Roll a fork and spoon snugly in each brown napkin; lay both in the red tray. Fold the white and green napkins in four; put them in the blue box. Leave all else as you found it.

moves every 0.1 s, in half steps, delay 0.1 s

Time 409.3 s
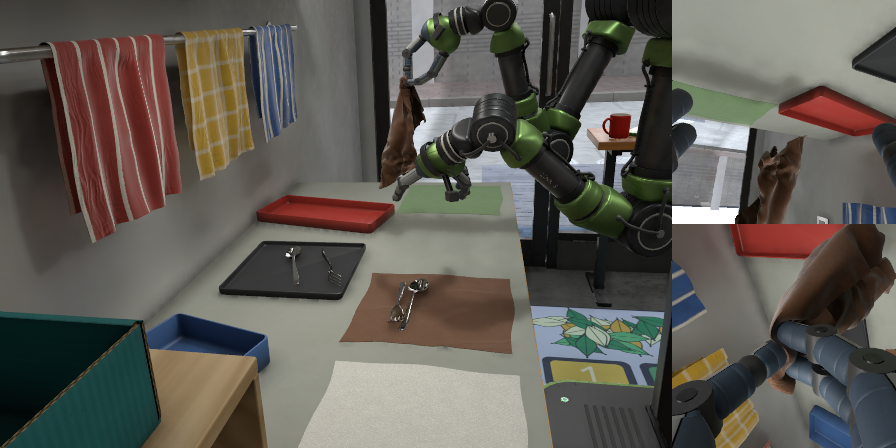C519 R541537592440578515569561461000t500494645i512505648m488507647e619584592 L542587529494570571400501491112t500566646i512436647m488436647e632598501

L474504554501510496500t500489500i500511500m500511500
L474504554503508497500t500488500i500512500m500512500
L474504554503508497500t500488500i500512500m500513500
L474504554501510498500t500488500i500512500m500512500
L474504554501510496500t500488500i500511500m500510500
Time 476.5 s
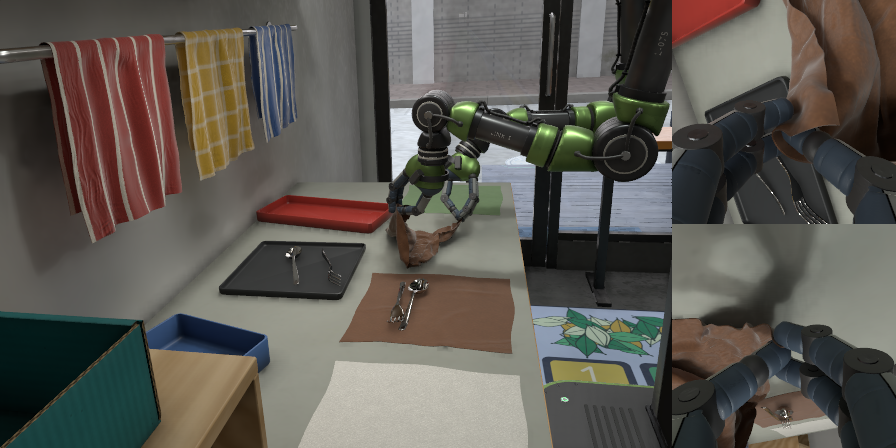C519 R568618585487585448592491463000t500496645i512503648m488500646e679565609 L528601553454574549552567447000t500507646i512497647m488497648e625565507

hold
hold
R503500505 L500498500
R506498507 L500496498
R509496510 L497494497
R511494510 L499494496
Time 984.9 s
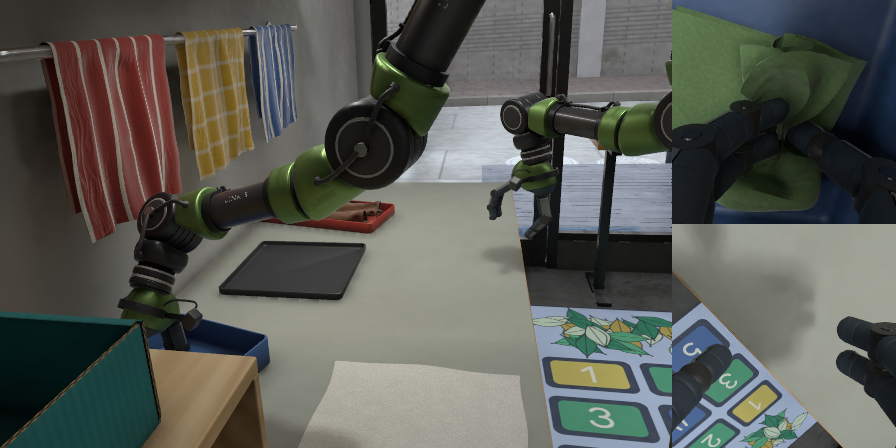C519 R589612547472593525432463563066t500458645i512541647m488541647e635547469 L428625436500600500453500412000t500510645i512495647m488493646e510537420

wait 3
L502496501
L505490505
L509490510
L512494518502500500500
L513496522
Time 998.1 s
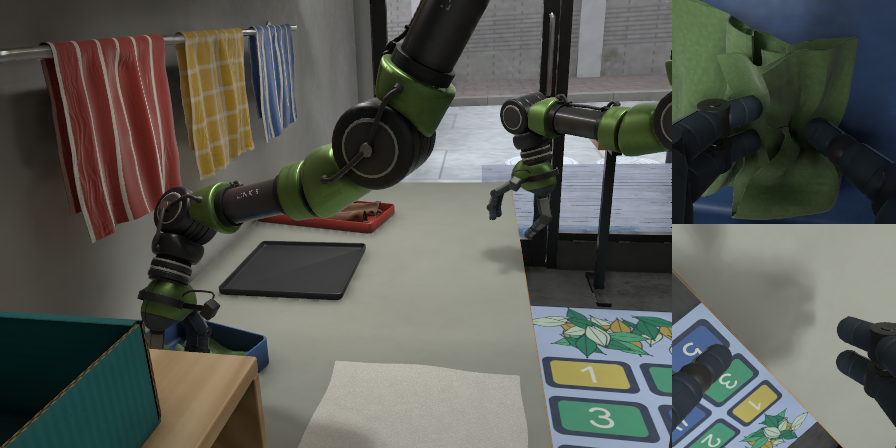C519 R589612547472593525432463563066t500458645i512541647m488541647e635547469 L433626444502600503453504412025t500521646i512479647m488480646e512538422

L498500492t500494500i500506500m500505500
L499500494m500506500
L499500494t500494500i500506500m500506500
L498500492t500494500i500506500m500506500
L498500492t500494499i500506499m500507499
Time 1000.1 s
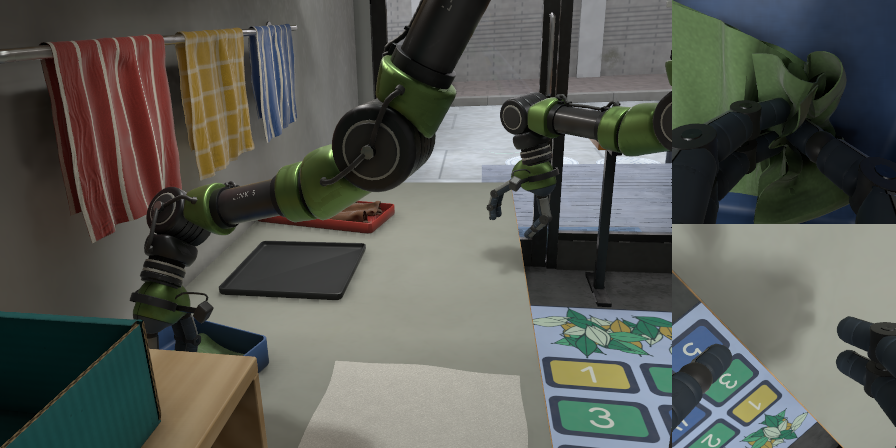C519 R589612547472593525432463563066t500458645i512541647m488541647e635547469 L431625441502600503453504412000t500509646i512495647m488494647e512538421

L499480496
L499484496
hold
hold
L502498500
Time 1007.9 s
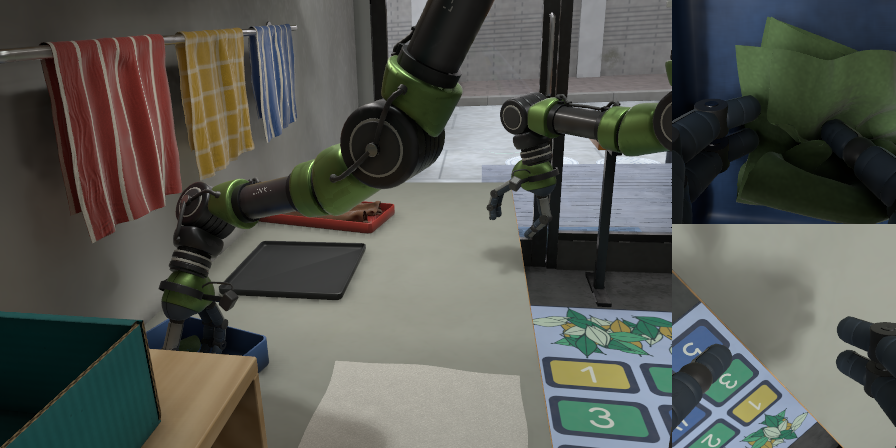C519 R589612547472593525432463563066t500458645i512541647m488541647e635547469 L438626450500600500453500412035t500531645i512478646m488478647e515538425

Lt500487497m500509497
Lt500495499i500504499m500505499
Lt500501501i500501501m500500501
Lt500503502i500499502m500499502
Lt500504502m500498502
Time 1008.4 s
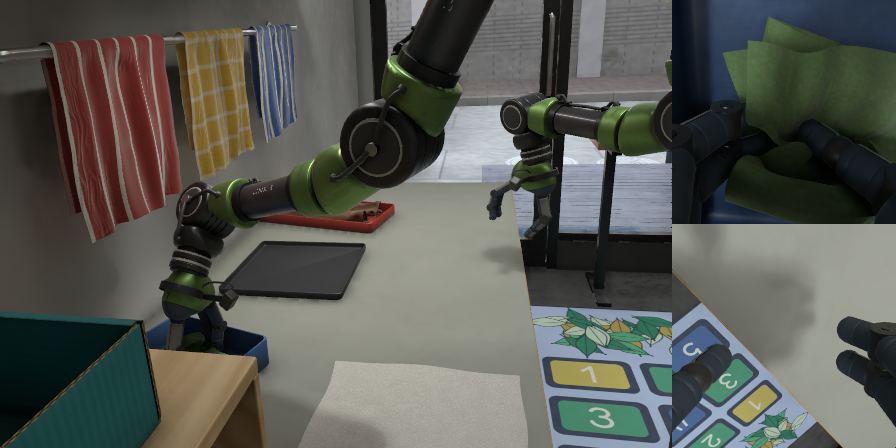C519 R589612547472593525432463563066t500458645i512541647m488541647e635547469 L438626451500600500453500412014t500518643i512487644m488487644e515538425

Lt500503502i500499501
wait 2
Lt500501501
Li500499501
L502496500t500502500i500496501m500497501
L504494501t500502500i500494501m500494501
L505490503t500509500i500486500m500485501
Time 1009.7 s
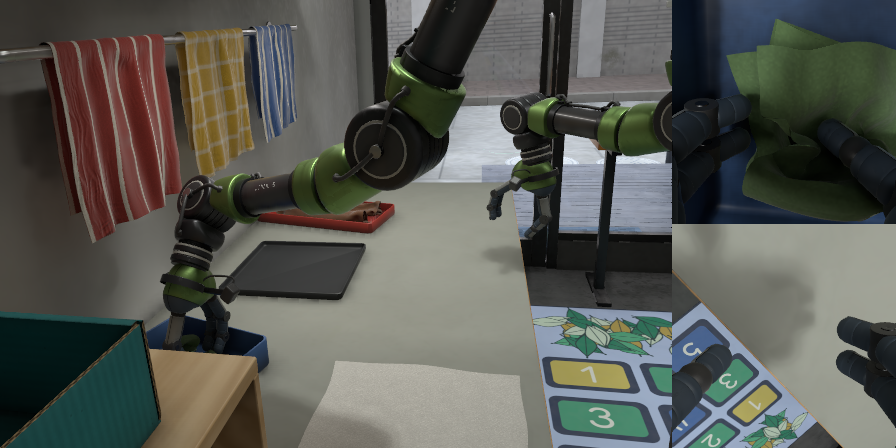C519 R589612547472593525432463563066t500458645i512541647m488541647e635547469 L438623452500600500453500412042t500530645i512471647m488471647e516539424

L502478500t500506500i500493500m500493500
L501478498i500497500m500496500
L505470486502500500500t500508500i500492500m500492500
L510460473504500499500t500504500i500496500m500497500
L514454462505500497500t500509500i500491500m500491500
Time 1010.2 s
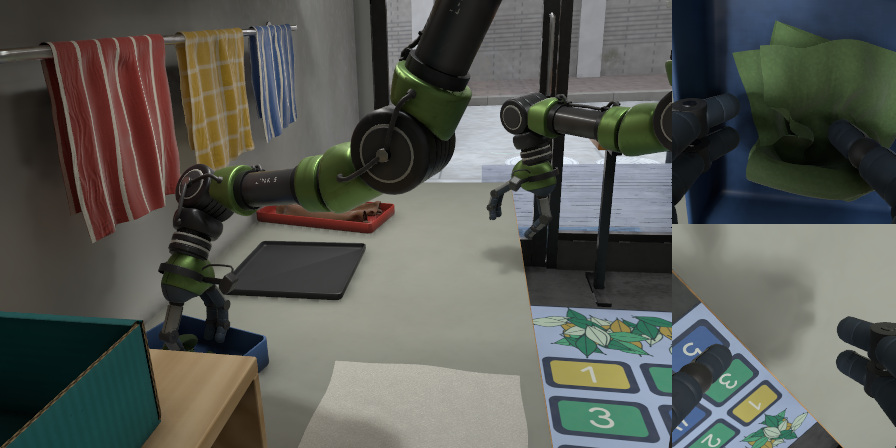C519 R589612547472593525432463563066t500458645i512541647m488541647e635547469 L438619451500600501453501412055t500537645i512465647m488464647e518540423

L514452456507500496500t500503500i500496500m500496500
L514452456507500496500t500510500i500490500m500490500
L512452456507500496500t500503500i500497500m500496500
L514452456505500497500t500511500i500490500m500489500
L513454458505500497500m500492500
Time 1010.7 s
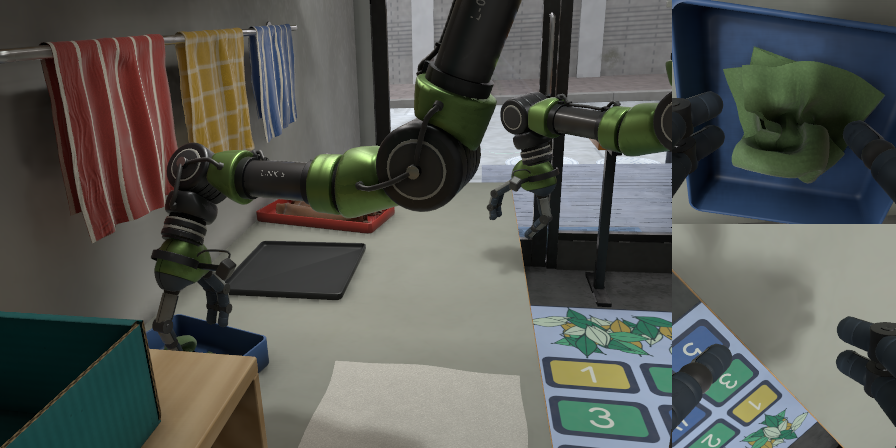C519 R589612547472593525432463563066t500458645i512541647m488541647e635547469 L441610443502600506453506412075t500547645i512455647m488455647e525543417

L510466471i500493500
L507480484
hold
hold
hold
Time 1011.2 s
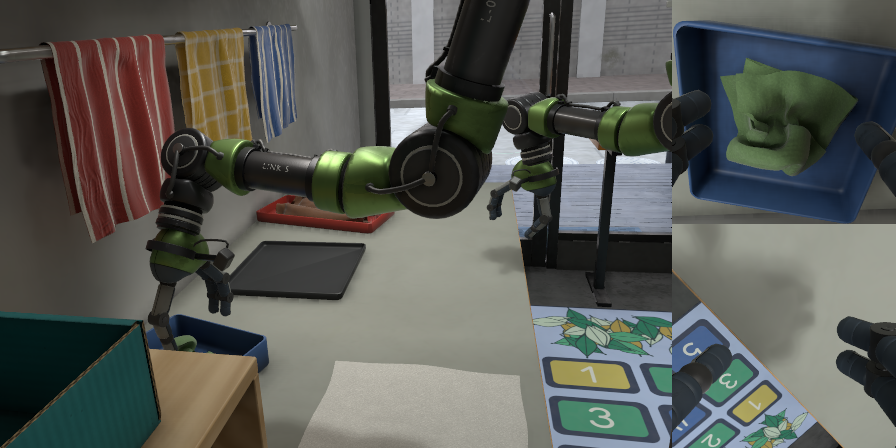C519 R589612547472593525432463563066t500458645i512541647m488541647e635547469 L442603438504600508453509412090t500554645i512447647m488447647e528545414

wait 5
L494512510498500500500t500497500i500503500m500502500
L489524521496500501500t500488500i500511500m500511500
L483534533497500503500t500488500i500511500
L482538535495500503500t500488500i500511500m500511500
L482538535t500488500i500512500m500511500
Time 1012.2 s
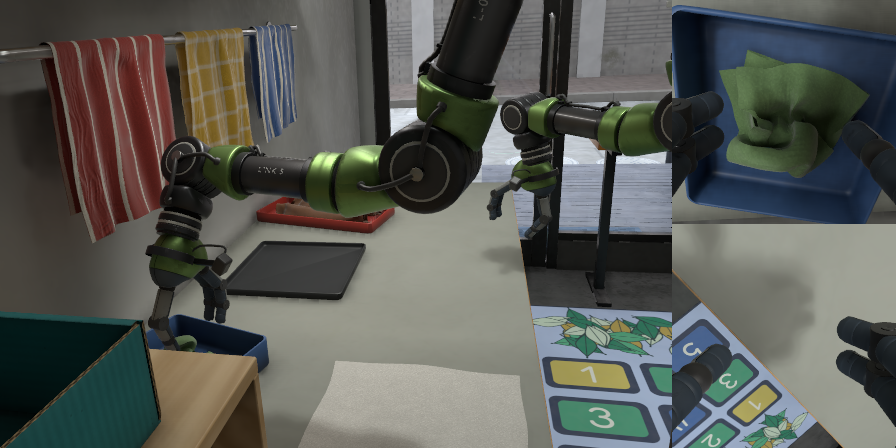C519 R589612547472593525432463563066t500458645i512541647m488541647e635547469 L440607441503600506453507412071t500544646i512456647m488456647e525544416

L484538535495500503500t500488500i500512500m500512500
L485534530t500488500i500512500m500512500
L488530526497500503500t500488500i500512500m500512500
L489526523t500498499i500502499m500502499
L491524521499500502500t500493498i500506498m500506498
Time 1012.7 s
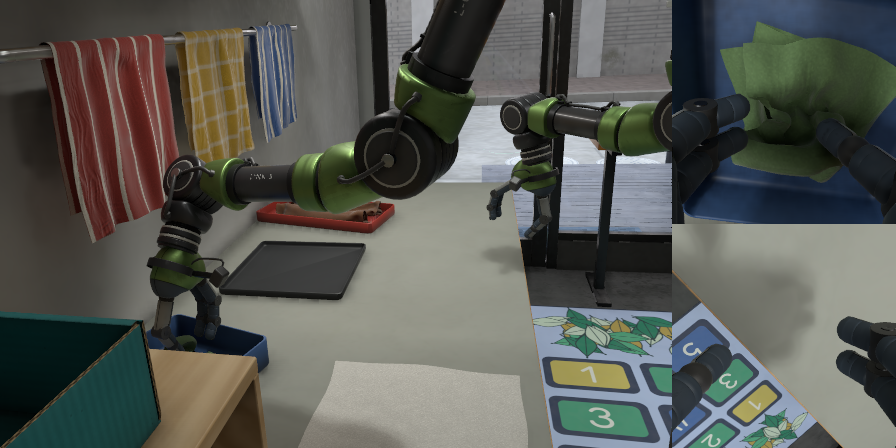C519 R589612547472593525432463563066t500458645i512541647m488541647e635547469 L437615448502600503452503412038t500527646i512472647m488471647e519541421

L493516514t500499500i500501500m500502500
Lt500493499i500506499m500506499
Lt500490498i500508499m500508499
Lt500500501i500500501m500500501
Lt500497500i500503500m500503500
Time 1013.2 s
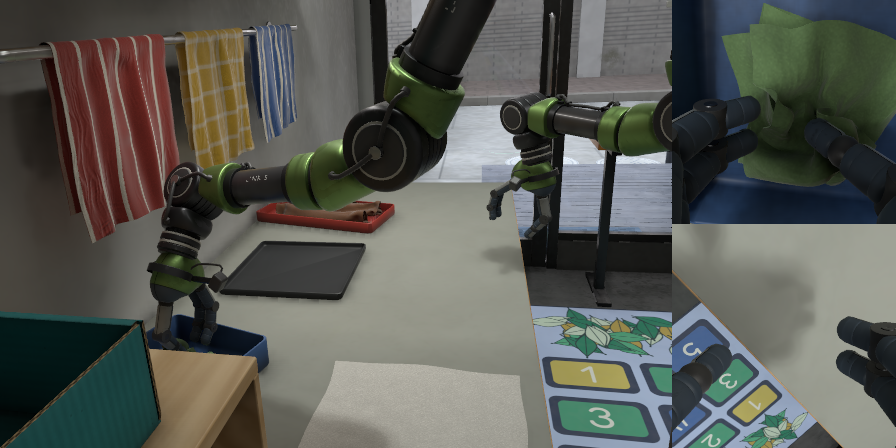C519 R589612547472593525432463563066t500458645i512541647m488541647e635547469 L435618450501600502453502412024t500520644i512479645m488478645e516539423

Lt500505502i500498501m500499501
hold
hold
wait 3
L501510498
L501520498
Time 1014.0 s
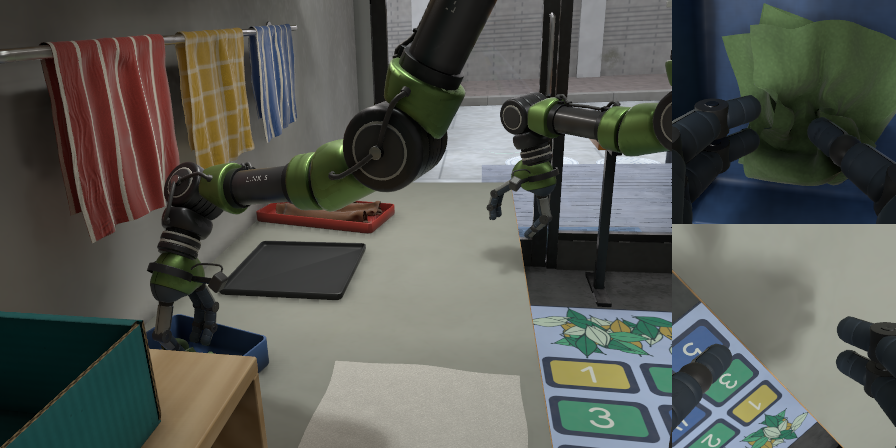C519 R589612547472593525432463563066t500458645i512541647m488541647e635547469 L435618450501600502452502412029t500524646i512477646m488477646e516539423

L501528496
L499528496
L499524496
L500516498
L501512498
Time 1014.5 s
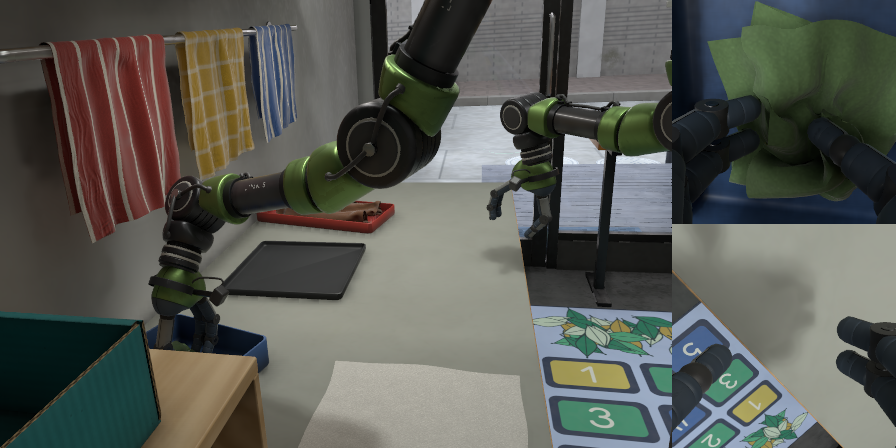C519 R589612547472593525432463563066t500458645i512541647m488541647e635547469 L435623450501600502452502412029t500524646i512477646m488477646e514538424

L501510498
L502510500
L502508500
hold
Lt500496500i500504500m500504500
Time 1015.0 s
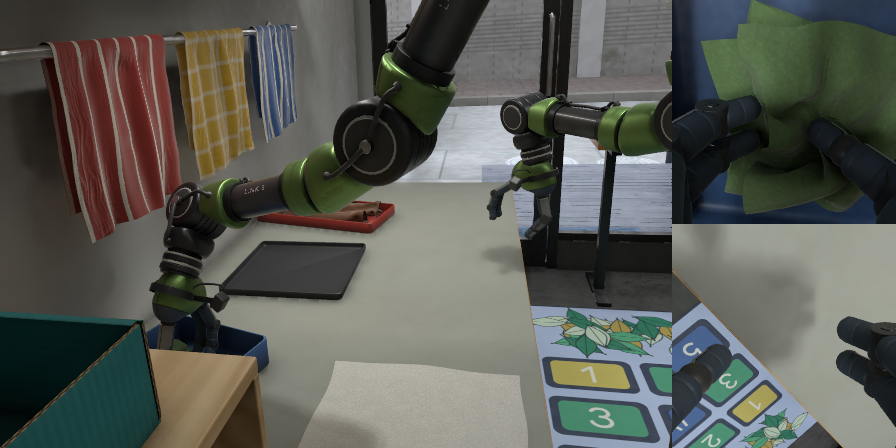C519 R589612547472593525432463563066t500458645i512541647m488541647e635547469 L435626449501600502452502412029t500524645i512477646m488477646e513537425

L501502498t500495500m500505500
L501502496i500505500
L499502494t500495500i500505500m500505500
L499502494500500500500t500495500i500505500m500505500
Lt500495500i500505500m500505500
L501502494t500495500i500505500m500505500
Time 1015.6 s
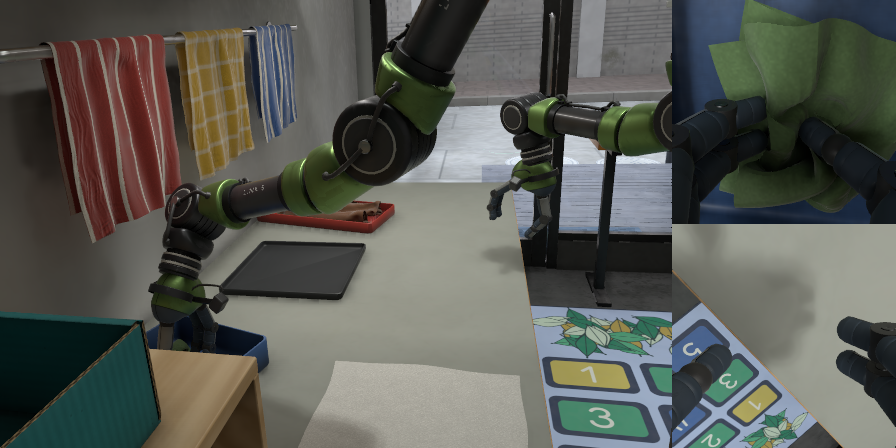C519 R589612547472593525432463563066t500458645i512541647m488541647e635547469 L434626449501600502452502412017t500518645i512483647m488483647e513537425

L501502494t500495500i500505500m500505500
L501502494t500495500i500505500m500505500
L501502494t500495500i500505500m500505500
L501502494t500495500i500506500m500506500
L499502494t500495500i500506500m500506500
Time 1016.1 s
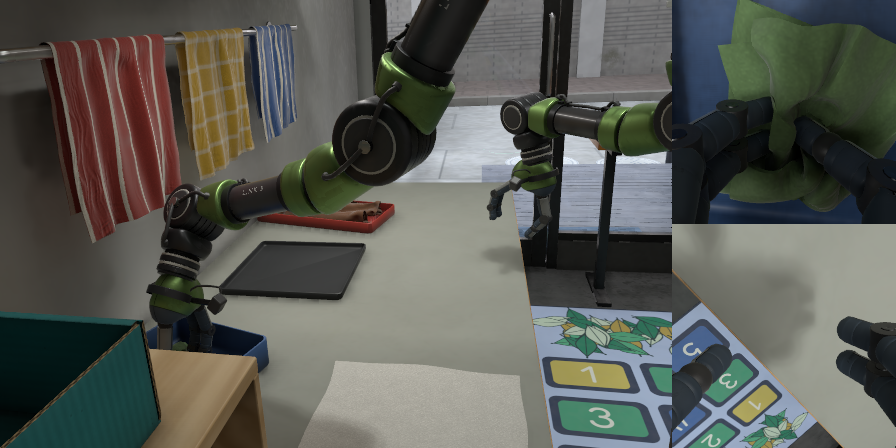C519 R589612547472593525432463563066t500458645i512541647m488541647e635547469 L434626448501600502452502412006t500512646i512488647m488489647e512537424

L499502494t500494500i500507499m500507499
Lt500499500i500508499m500508499
Lt500500499i500508499m500506499
Lt500495498i500505498m500505498
Lt500490496i500507496m500507496
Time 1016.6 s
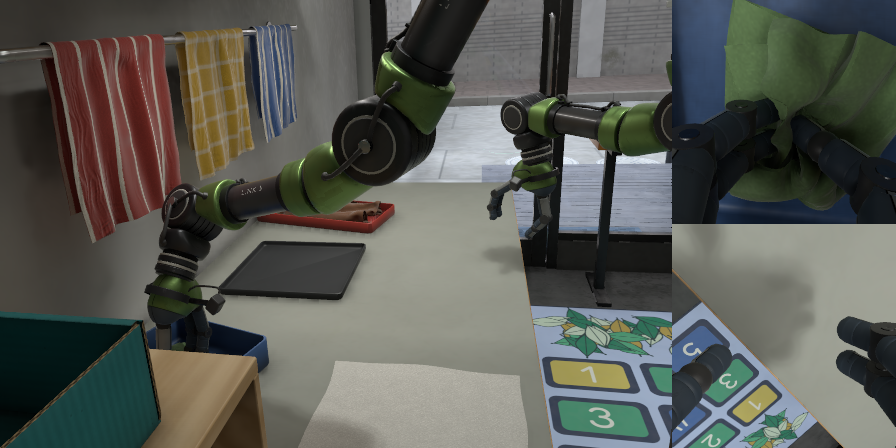C519 R589612547472593525432463563066t500458645i512541647m488541647e635547469 L433625447501600502452502412001t500511647i512493648m488492648e512537424

Lt500485495i500509495m500510495
L503502495t500485494i500511495m500511495
L503494495
L503486493
L500478492
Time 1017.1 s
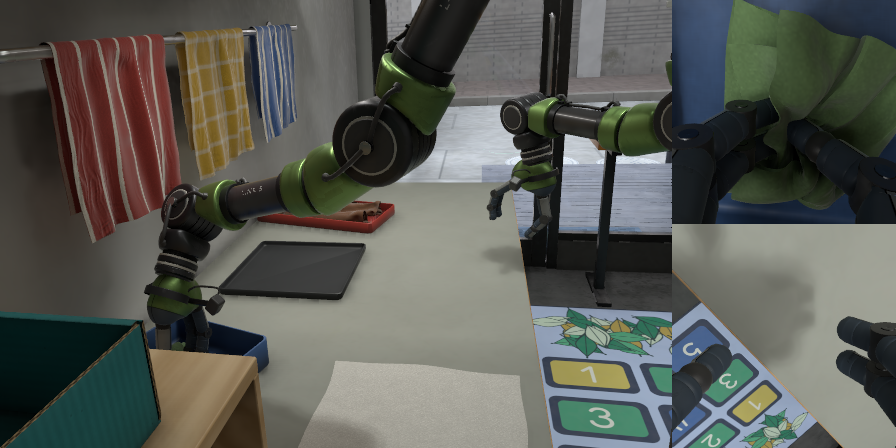C519 R589612547472593525432463563066t500458645i512541647m488541647e635547469 L434625447501600502452502412000t500508646i512492648m488493648e513537424

L500474492
L498472492
L499472494
Li500511495
L501488498
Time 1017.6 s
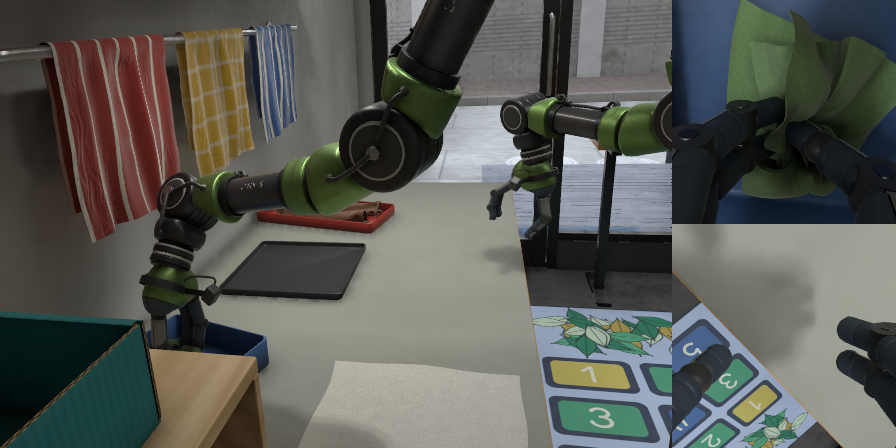C519 R589612547472593525432463563066t500458645i512541647m488541647e635547469 L433620446501600502453502412000t500508646i512492648m488493647e514539422

hold
hold
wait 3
L497482488507500496500
L493464479515500492500
L489450472520500489500
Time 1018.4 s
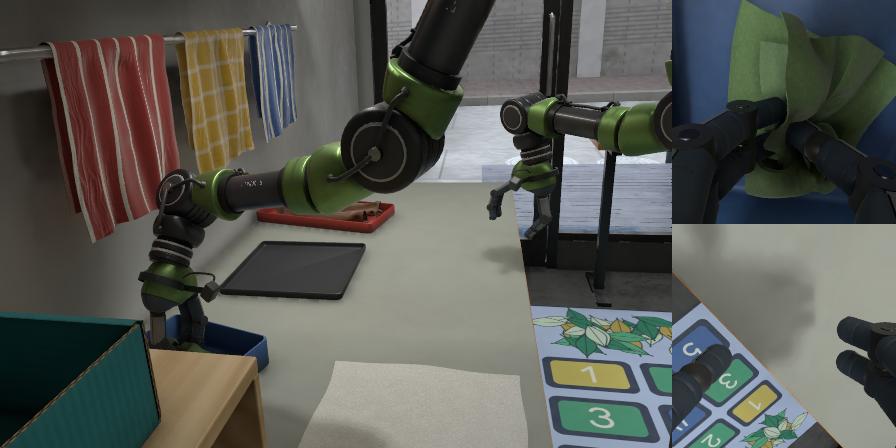C519 R589612547472593525432463563066t500458645i512541647m488541647e635547469 L433619445501600503452503412000t500508646i512493648m488493647e515539422

L489446470522500489500
L488444468524500488500
L489444470524500488500
L493446479525500486500
L497446488527500485500
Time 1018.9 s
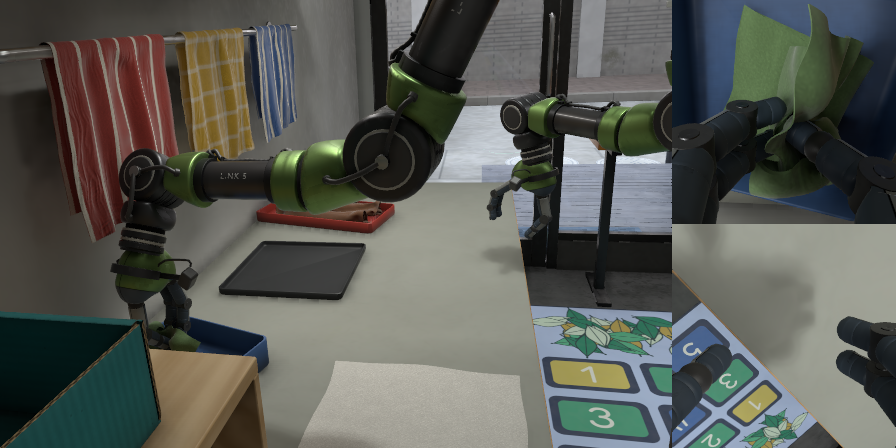C519 R589612546472593525432463563066t500458645i512541647m488541647e635547469 L431608440509598518454520414000t500508646i512493648m488493647e515540416

L501446494529500485500
L503446497529500485500
L503446497529500485500
L506448499529500485500
L506446499529500485500
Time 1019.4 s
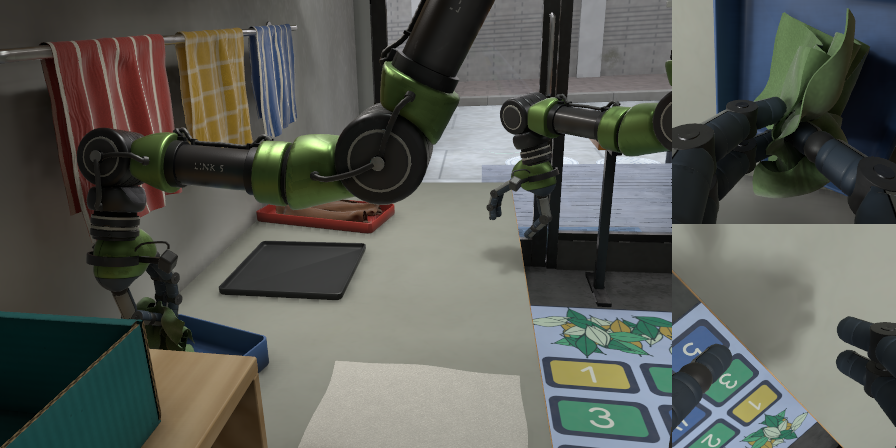C519 R589612547472593525432463563066t500458645i512541647m488541647e635547469 L430597439520591537457542420000t500508646i512493648m488493647e511539412

L506448501529500483500
L508450508529500483500
L512452516527502485500
L517454521527502485500
L518454524527500485500
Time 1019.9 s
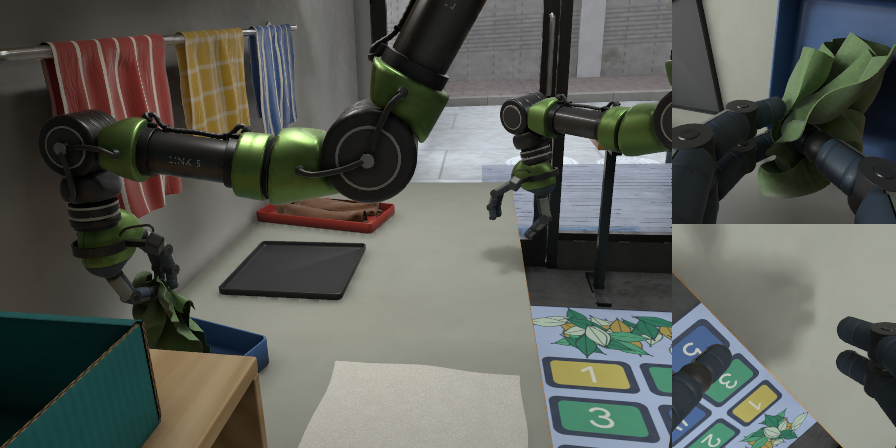C519 R589612546472593525432463563066t500458645i512541647m488541647e635547469 L432587440529578555463562431000t500508646i512493648m488493647e507537409

L519454526527500485500
L519454526527500485500
L519456526527500485500
L521458528526500488500
L528468539520500489500
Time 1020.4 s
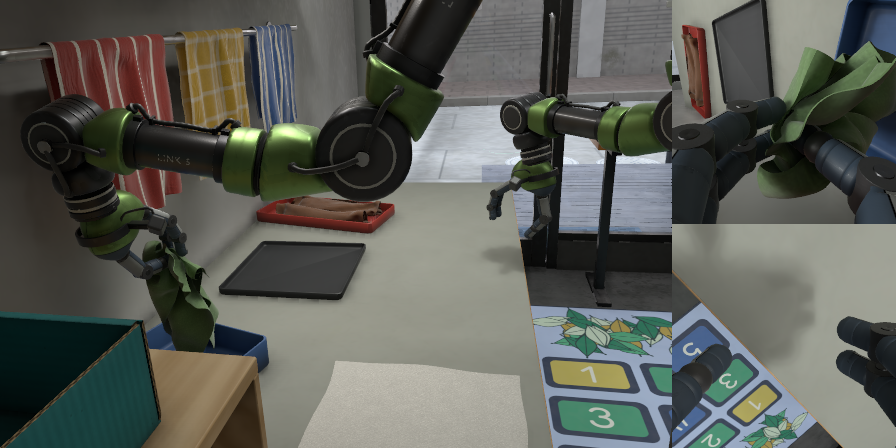C519 R589612547472593525432463563066t500458645i512541647m488541647e635547469 L435578446537563568470578444000t500508646i512493648m488493647e506536408

L533478552
L537486561507500496500
L538488565
L540490565504500499500
L540492565
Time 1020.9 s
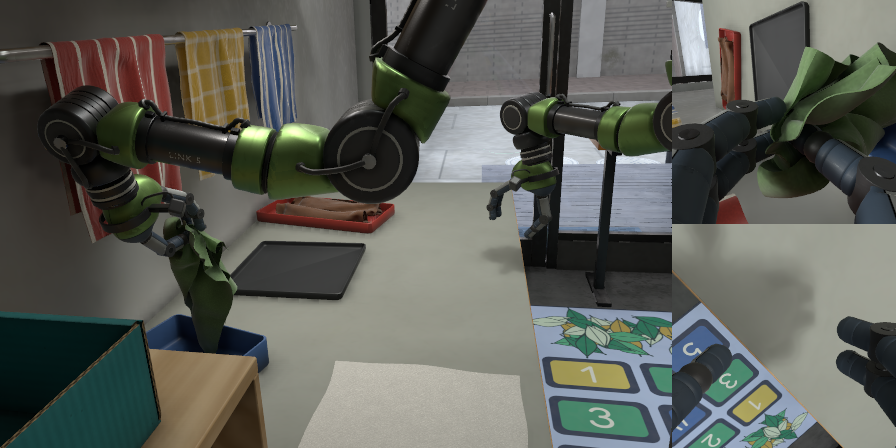C519 R589612546472593525432463563066t500458645i512541647m488541647e635547469 L441573456540555574474584452000t500508646i512493648m488493647e509538410

L540492565504500499500
L540492565
L538492563
L536494564
L536496564
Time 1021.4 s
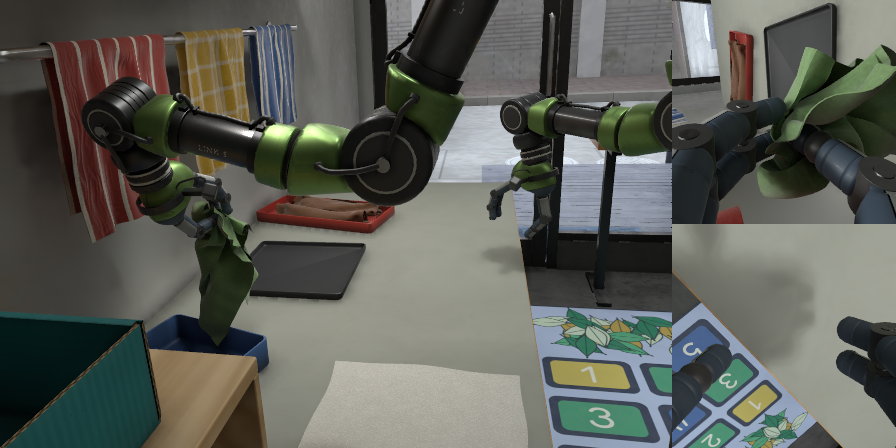C519 R589612547472593525432463563066t500458645i512541647m488541647e635547469 L449571470540553575475585453000t500508646i512493648m488493647e514540414

L535498562
L537500561
L535498562
L535498562
L534498558
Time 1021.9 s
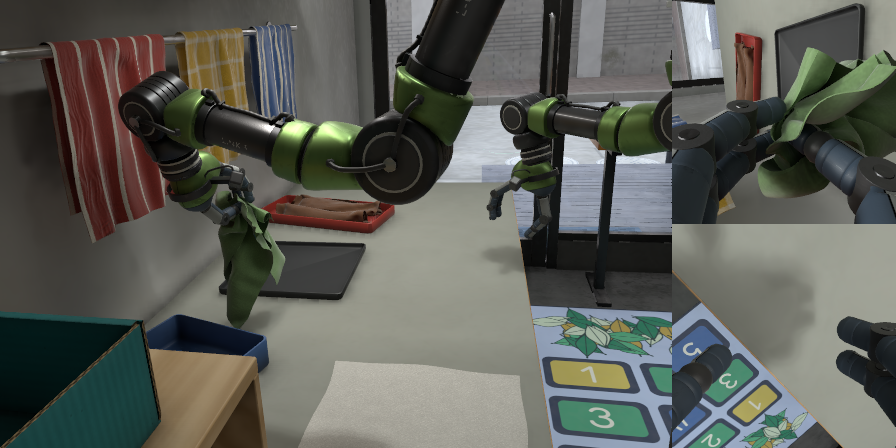C519 R589612547472593525432463563066t500458645i512541647m488541647e635547469 L456571483540553575475585453000t500508646i512493648m488493647e517541417

L524498542
hold
L506498507
hold
hold
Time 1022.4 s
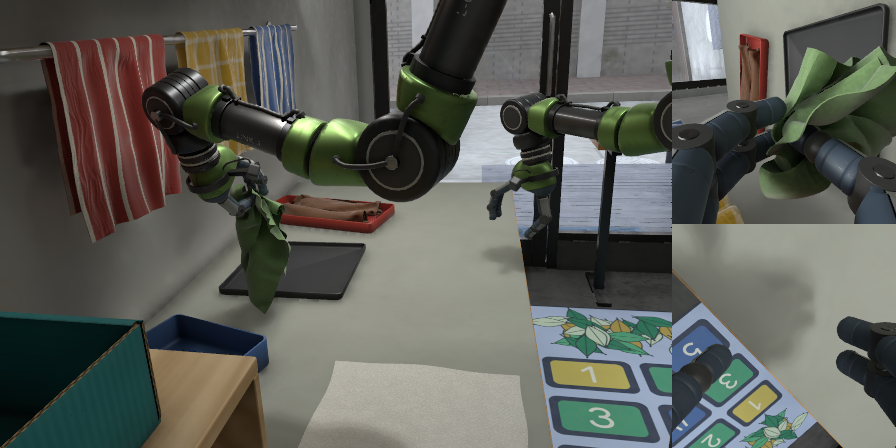C519 R589612547472593525432463563066t500458645i512541647m488541647e635547469 L461571491540553575475585453000t500508646i512493648m488493647e519541419

hold
hold
hold
hold
hold
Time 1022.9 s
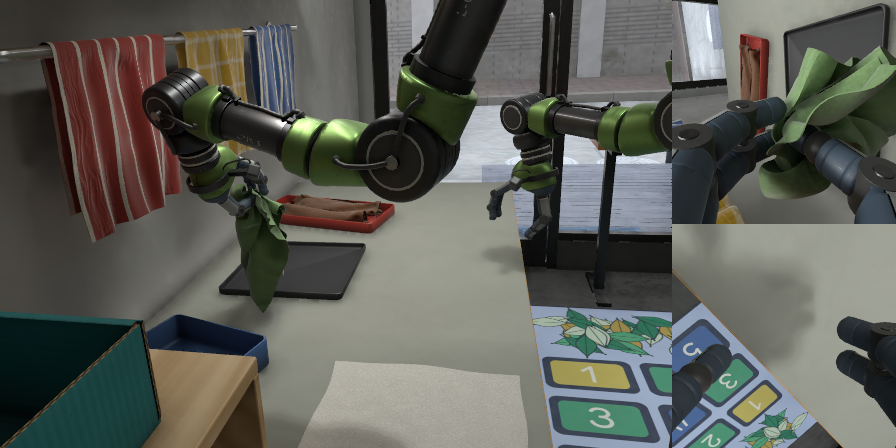C519 R589612547472593525432463563066t500458645i512541647m488541647e635547469 L461571491540553575475585453000t500508646i512493648m488493647e519541419

hold
hold
hold
hold
hold
